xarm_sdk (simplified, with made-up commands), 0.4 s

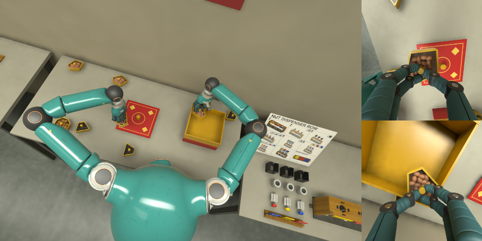R 544 -167 144, -4 3 -100, -35 94 5, 2, tips 0 -11 145, 12 13 147, -12 3 144. L 396 256 171, 1 -1 -100, 96 -29 1, 2, tips 0 11 146, 12 -12 147, -12 -4 145. Base. Camera -77 30 1208, 44 -8 -89, 11 -98 14
right.set_servo_cartesian([544.3, -167.2, 143.9, 177.4, -1.4, -159.4])
right.set_gripper_position(11)
right.move_thumb(0.0, -10.6, 145.1)
right.move_index(11.5, 13.1, 147.0)
right.move_middle(-11.5, 3.4, 143.7)
left.set_servo_cartesian([395.7, 256.1, 171.2, 179.3, 0.2, 73.2])
left.set_gripper_position(15)
left.move_thumb(0.0, 11.0, 145.7)
left.move_index(11.5, -12.3, 146.9)
left.move_middle(-11.5, -4.4, 144.7)
base.move(0.0, 0.0, 0.0)

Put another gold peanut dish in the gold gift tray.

right.set_servo_cartesian([545.7, -165.6, 120.2, 177.4, -1.5, -159.4])
right.set_gripper_position(0)
right.move_thumb(0.0, -4.9, 142.7)
right.move_index(11.5, 2.3, 143.0)
right.move_middle(-11.5, 2.9, 143.7)
left.set_servo_cartesian([395.8, 256.1, 171.5, 179.3, 0.2, 73.1])
left.set_gripper_position(0)
left.move_thumb(0.0, 8.0, 144.7)
left.move_index(11.5, -5.4, 144.9)
left.move_middle(-11.5, -7.4, 145.6)
base.move(0.1, 0.2, 0.0)
